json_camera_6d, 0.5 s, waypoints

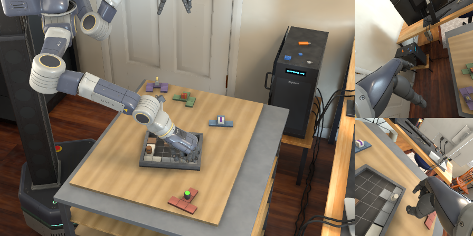R 25 130 1530, 1 75 66, 99 6 -8, 25, tips 15 19 124, 15 75 125, 6 43 73, -10 40 64, -21 38 57. L -14 -425 1891, 0 78 62, -99 10 -13, 96, tips 15 12 123, 21 -106 124, 4 -106 125, -13 -107 122, -28 -104 102. Base. Camera 1130, 0 -79 -62
{"right": {"position": [0.025, 0.130, 1.530], "rotation": [0.102, -0.655, 0.748, 0.995, 0.062, -0.082], "gripper": 0.025, "thumb": [0.015, 0.019, 0.124], "index": [0.015, 0.075, 0.125], "middle": [0.006, 0.043, 0.073], "ring": [-0.010, 0.040, 0.064], "little": [-0.021, 0.038, 0.057]}, "left": {"position": [-0.014, -0.425, 1.891], "rotation": [0.167, 0.611, -0.774, -0.986, 0.104, -0.131], "gripper": 0.096, "thumb": [0.015, 0.012, 0.123], "index": [0.021, -0.106, 0.124], "middle": [0.004, -0.106, 0.125], "ring": [-0.013, -0.107, 0.122], "little": [-0.028, -0.104, 0.102]}, "base": [0.000, 0.000, 0.000]}

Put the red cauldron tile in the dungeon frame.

{"right": {"position": [0.028, 0.155, 1.497], "rotation": [0.658, -0.496, 0.566, 0.752, 0.408, -0.517], "gripper": 0.025, "thumb": [0.015, 0.019, 0.124], "index": [0.015, 0.075, 0.125], "middle": [0.006, 0.043, 0.073], "ring": [-0.010, 0.040, 0.066], "little": [-0.021, 0.038, 0.058]}, "left": {"position": [-0.014, -0.424, 1.891], "rotation": [0.167, 0.610, -0.775, -0.986, 0.104, -0.130], "gripper": 0.096, "thumb": [0.015, 0.012, 0.123], "index": [0.021, -0.106, 0.124], "middle": [0.004, -0.106, 0.125], "ring": [-0.013, -0.107, 0.122], "little": [-0.028, -0.104, 0.102]}, "base": [0.000, 0.000, 0.000]}
